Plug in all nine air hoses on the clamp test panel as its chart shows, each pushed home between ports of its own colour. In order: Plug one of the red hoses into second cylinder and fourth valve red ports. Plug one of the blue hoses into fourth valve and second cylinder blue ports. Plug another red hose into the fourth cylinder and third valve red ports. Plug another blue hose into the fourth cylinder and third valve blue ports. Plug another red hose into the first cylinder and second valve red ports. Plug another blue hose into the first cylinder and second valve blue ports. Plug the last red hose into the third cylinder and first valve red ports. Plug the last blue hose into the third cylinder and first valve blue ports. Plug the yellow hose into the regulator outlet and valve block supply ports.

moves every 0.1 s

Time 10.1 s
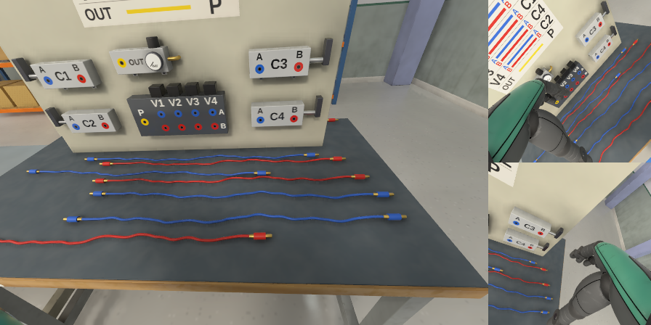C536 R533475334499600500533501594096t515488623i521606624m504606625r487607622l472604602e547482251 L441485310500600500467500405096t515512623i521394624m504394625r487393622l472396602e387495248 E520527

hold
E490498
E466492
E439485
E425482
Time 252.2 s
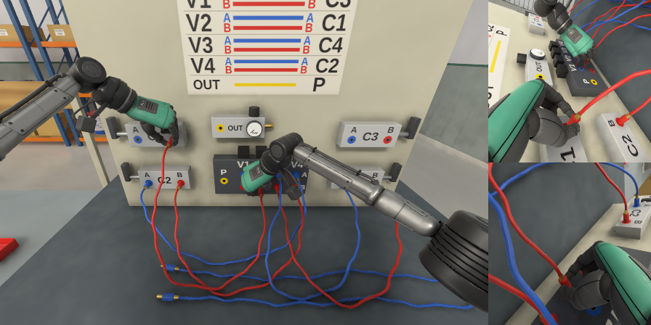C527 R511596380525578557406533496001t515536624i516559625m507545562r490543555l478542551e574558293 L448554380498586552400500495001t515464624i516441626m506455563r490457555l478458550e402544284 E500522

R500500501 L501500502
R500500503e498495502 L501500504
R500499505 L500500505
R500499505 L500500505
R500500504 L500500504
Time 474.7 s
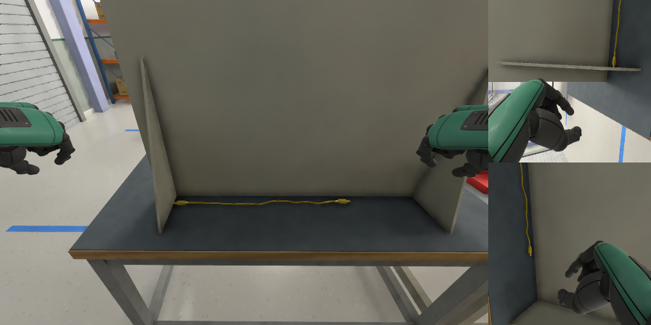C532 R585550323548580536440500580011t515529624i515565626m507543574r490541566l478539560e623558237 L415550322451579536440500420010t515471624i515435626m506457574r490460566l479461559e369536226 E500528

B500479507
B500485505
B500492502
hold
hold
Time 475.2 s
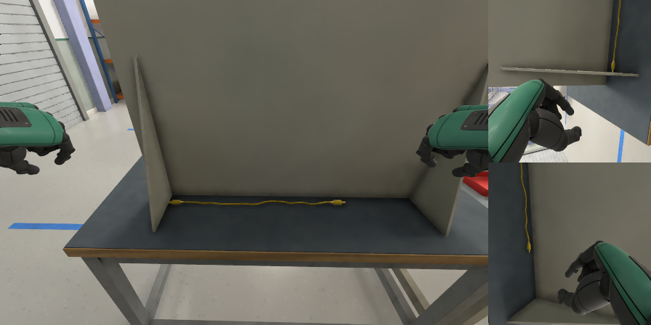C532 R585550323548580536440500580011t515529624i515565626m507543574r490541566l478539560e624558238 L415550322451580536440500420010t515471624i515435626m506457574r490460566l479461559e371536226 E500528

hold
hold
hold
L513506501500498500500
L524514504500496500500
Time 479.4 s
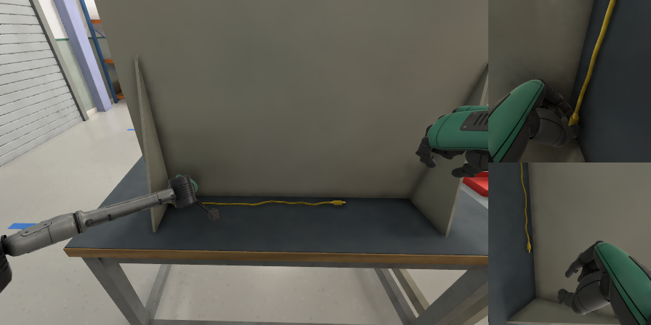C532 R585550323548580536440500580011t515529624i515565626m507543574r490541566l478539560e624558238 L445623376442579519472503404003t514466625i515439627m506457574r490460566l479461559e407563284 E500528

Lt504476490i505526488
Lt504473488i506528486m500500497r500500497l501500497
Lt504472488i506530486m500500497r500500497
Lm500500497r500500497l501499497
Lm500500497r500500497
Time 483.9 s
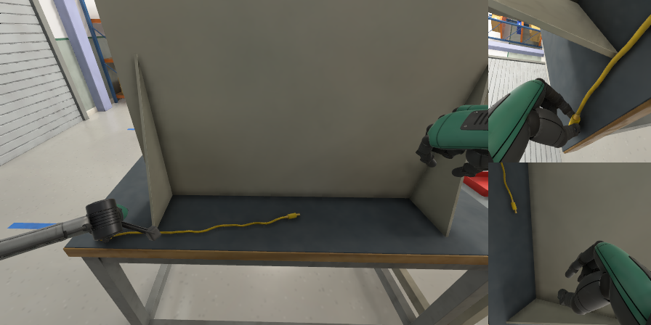C532 R585550323548580536440500580011t515529624i515565626m507543574r490541566l478539560e625558238 L405622341445583494510500401002t515466625i516442626m507455562r490457555l478458550e380556258 E500528

R491505507499502503500 L500501500t500501500i500499500
R486510512498504505500e502482507 Li500499500
R480517517497505506500e497494520 Lt501501500i500498500
R476524521496506508500 L500496500t501502500i500498500
R471530523495506509500 L500492500t500506499i499493499m500500502r500501502l500501501
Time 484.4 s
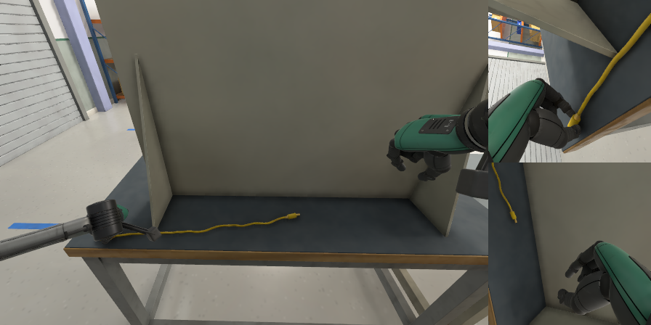C532 R576558330543586528446499584011t515529624i515565626m507543574r490541566l478539560e624555246 L405622341445583494510500401006t515468625i516439626m507455562r490457555l478458550e380556258 E500528

R470532524495507509500 L500488500500500499500t500504499i499495499m500500504r500502506l501502505
R471533524495507509500 L499487500500500497500t500502500m500501508r500502504l500502504
R472533523495507510500 L499489500500501494500i500501500m500501505r500501507l501502506
R472533523495507510500 L499491500500501492500i500501500m500503505r500501505l500500503
R471532524496508509500 L498492499500500491500t500499500m499501504r500501505l500500503
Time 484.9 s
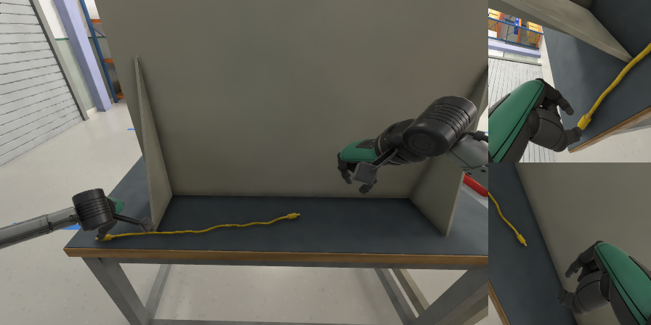C532 R560576342530595514458500591011t515529624i515565626m507543574r490541566l478539560e611569262 L405616342451587495509499400011t515472625i515435626m507457569r490459563l478461557e378553255 E500528

R470531524496508509500 L498492500500500490500m499501504r500500502l500500502
R469530524495507510500 L498493500500500490500r500500501l501501502
R470530524495507510500e470519517 L498493500500500490500m500499502r500500501l501500501
R472532524495508510500e470519514 L498493500500500490500l501500501
R475535522496507509500 L497493500500500490500
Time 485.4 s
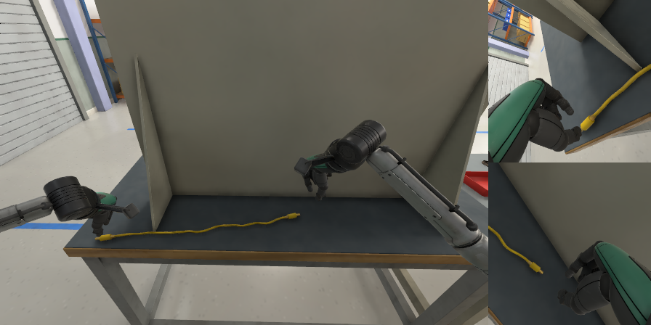C532 R545591353516599502470503595011t515529624i515565626m507543574r490541566l478539560e595578273 L405613341466594495509498400010t515471624i515435626m506457573r490460566l479461559e376550249 E500528

R482534519498505507500 L497493500500500490500
R489532515499503504500 L497493500500500490500
R496525510 L498493499500500490500
R499518506500501501500 L497493499500500491500
R501510503 L497494499500500491500
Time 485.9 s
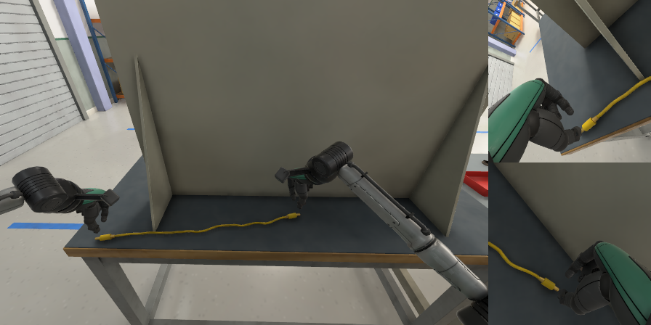C533 R537607361507600497476505597011t515529624i515565626m507543574r490541566l478539560e588583274 L404609341485599495509496400011t515471624i515435626m506457574r490460566l479461559e374547245 E500528

L497496500500501492500
L498497500501501494500
R500499500 L498497500501500497500
hold
L500499500500500499500
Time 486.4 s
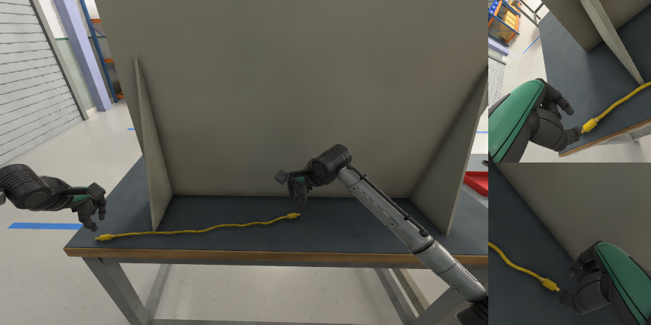C533 R537608361507600497476505597011t515529624i515565626m507543574r490541566l478539560e588583274 L403608341494600496508496400011t515471624i515435626m506457574r490460566l479461559e373546242 E500528

hold
hold
hold
Lt500505501i500493502m500500506
Lt500518502i501482502m499497522
Lt500532501i503471501m498475544
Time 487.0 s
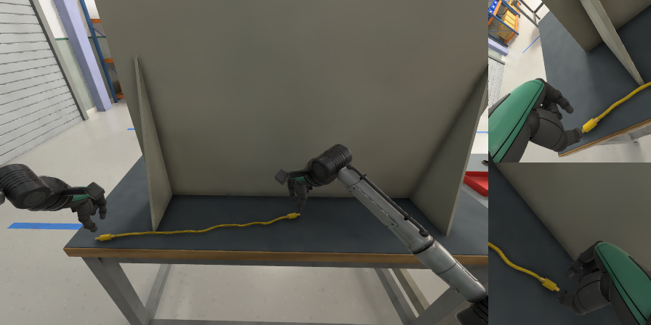C533 R537608361507600497476505597011t515529624i515565626m507543574r490541566l478539560e588583274 L403608341494600496508496400015t515474625i515431627m506457577r490460566l479461559e373545242 E500528

Lt500533498i507471498m497444544
Lt500524496i508477496m501447527
Lm502463508
Lm502483500
hold
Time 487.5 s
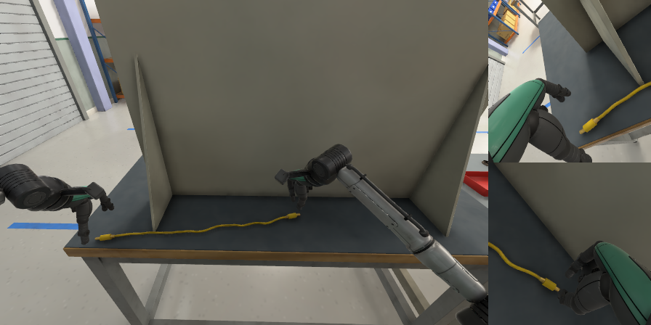C533 R537608361507600497476505597011t515529624i515565626m507543574r490541566l478539560e588583274 L403608341494600496508496400096t515511623i523397625m506397626r490460566l479461559e373545242 E500528

hold
Rt500498501i500504501m499500503 Li500498499
Rt500487502i501516502m499501516
Rt500472502i504528501m498519539
Rt500465498i506533498m499550546
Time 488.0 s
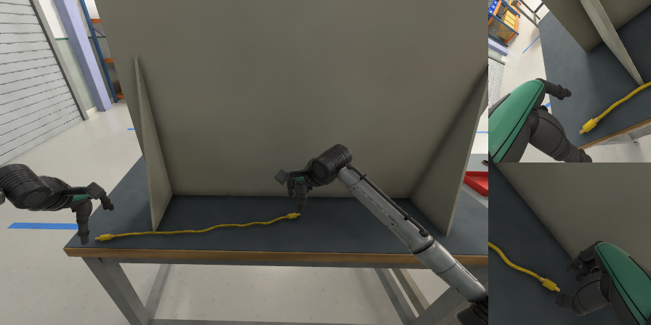C533 R537608361507600497476505597032t515516627i516580628m505545593r490541566l478539560e588583274 L403608341494600496508496400096t515512623i523398626m506394626r490460566l479461559e373545242 E500528

Rt500472497i506526497m501553534
Ri505514497m502540513
Rm501522501
hold
Rm500506499
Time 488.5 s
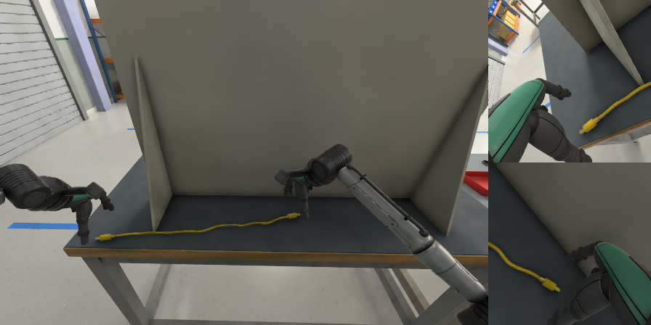C533 R537608361507600497476505597096t515488623i523603625m506603626r490541566l478539560e588583274 L403608341494600496508496400096t515512623i523398626m506394626r490460566l479461559e373545242 E500528

hold
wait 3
Rt500507501i500498500m500496500 Lt500491502i500501500m500503500
Rt500513501i500492500m500491500 Lt500486502i500506500m500509500
Rt500515501i500490500m500488500 Lt500484501i500508499m500511499
Rt500512500m500488500 Lt500488500m500511500
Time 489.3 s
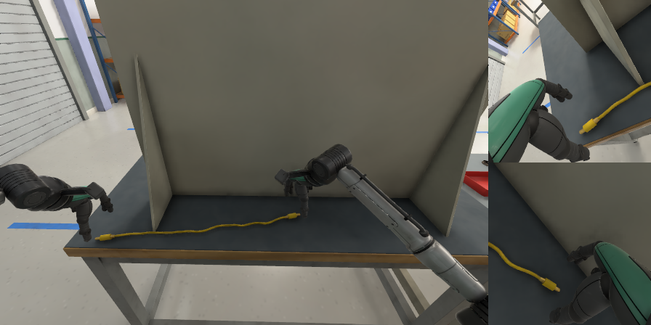C533 R537608361507600497476505597081t515500624i523594626m506598625r490541566l478539560e588583274 L403608341494600496508496400080t515499625i523406626m506402625r490460566l479461559e373545242 E500528

Rt500512500i501492499m500488500 Lt500490500i501507499m500512500
Rt500514500i500489500m500488500 Lt500488500i501511500m500512500
Rt500514500i500489500m500488500 Lt500485500i500513500m500512500
Rt500512500i500488500m500488500 Li500512500m500512500
Rt500509500i500488500m500488500 Lt500491500i500512500m501512500
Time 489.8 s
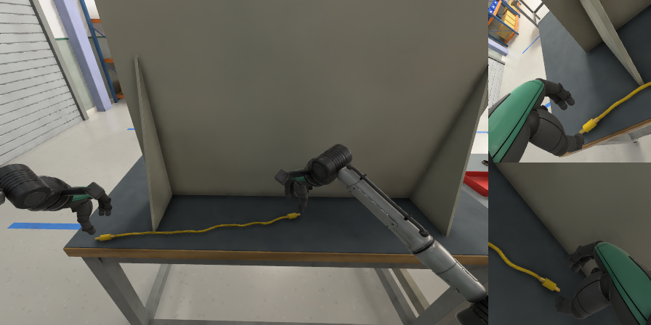C533 R537608361507600497476505597049t515518624i523581626m506581625r490541566l478539560e588583274 L403608341494600496508496400048t515482625i524419625m506418625r490460566l479461559e373545242 E500528

Rt500508500i500488500m500488500 Lt500492500i500512500m501512500
Rt500501499i500498499m500498499 Lt500501500i500501500m500501500
Rt501515496i499492498m500492497r500500498l501500498 Lt501489497i499505499m500505498r500500498l500500499
Rt500502500i500496500m500496500r500499500l501500500 Lt500498500i500503500m500503500r499500500l500500501
Rt501507499i500495500m500495500r500500499l500500499 Lt500497500r500500501l500500501
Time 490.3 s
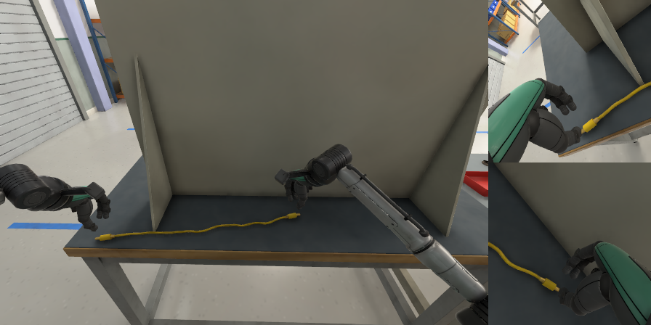C533 R537608361507600497476505597019t515532622i523566624m506566624r490540565l479539559e588583274 L403608341494600496508496400024t515470623i523432625m507431624r490460565l479461559e373545242 E500528

Rt502517495i499490498m500491498r500500498l500500498 Li500503500m500503501r500500501l500500501
Rt500499500i500499500m500499500r500500501l500500501 Lt501489497i499505499m499506498r500500499l500500499
Rt500507498i500495499m500495499r500500499l500500499 Lt500500501i500501500m500502500r500500499l500500499
Rt499487504i501505502m500505502r500500502l500500502 Lt501494499i500503500m500504499r500500499
Lt499506502i501498501m500498501r500500501
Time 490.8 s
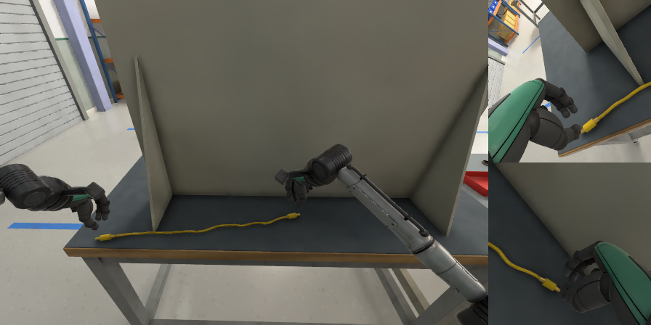C533 R537608361507600497476505597009t516537622i523561624m506561624r490540565l478539558e588583274 L403608341494600496508496400018t515468624i523435625m506436625r490460566l478461559e373545242 E500528

Lt500504500l500500501
Ri500502500
R500502499 L500502500500499500500t500502500
R498511499 L501512499500495500500
R497520499500499500500 L501522497500492500500
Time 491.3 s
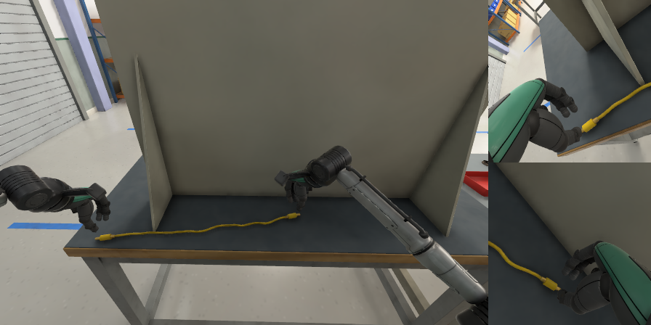C532 R537610361507600497476505597023t515528625i524566625m506566625r490540566l478539560e588584273 L403610341495600495511496401023t515472624i524434626m506434625r490460567l478461560e373546243 E500528

R498527500 L501529498500493500500
R499528500 L500529499500496500500
R500521500 L500521500500498500500
R500512499 L500511500
L500505500
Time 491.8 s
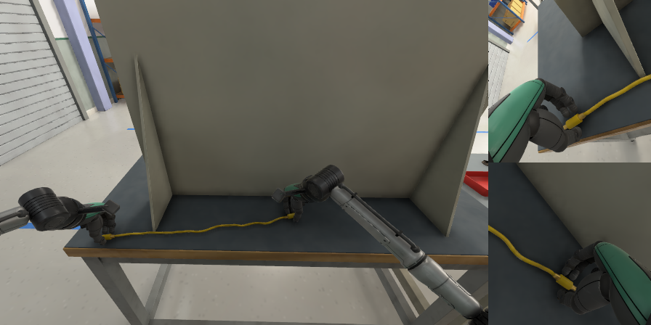C533 R537621361507600497475505597023t515528625i524566625m506566625r490540566l478539560e587587271 L403621341495600495518496402023t515472624i524434626m506434625r490460567l478461560e374549245 E500528

L500502499
hold
R500502500
Rt500504500i500497500m500497500 Lt500497500i500504500m500503500
Rt500506500i500496500m500495500 L500503499t500495500i500506500m500505500
R500503500 Lt500495500
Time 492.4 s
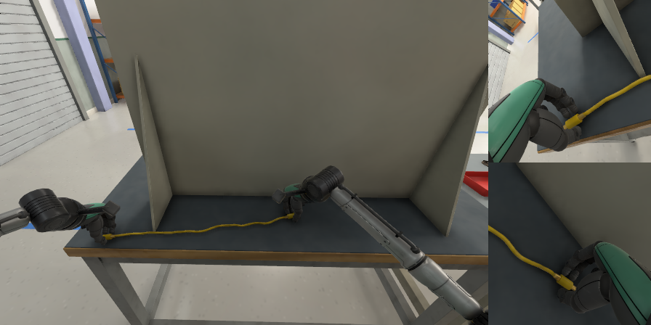C532 R536621361506600498475504597018t515531625i523564625m506563625r490540566l478539560e587587271 L403622341495600496518497402018t515470624i524436626m506436625r490460567l478461560e374549245 E500528

Rt500505500i500495500m500495500 L499503498t500496500i500506500m500505500
Rt500505500i500496500m500495500 Lt500496500i500506500m500505500
Rt499500500i500496500m501500500 Lt500501500i499507500m500505500
Rt500503499i500499500m500499499 Lt500495499i499504499m500502499r500500499l501500499
Rt501511496i499496498m500495497r500500499l501500498 Lt501487496i498506497m500504497r500500497l501500497
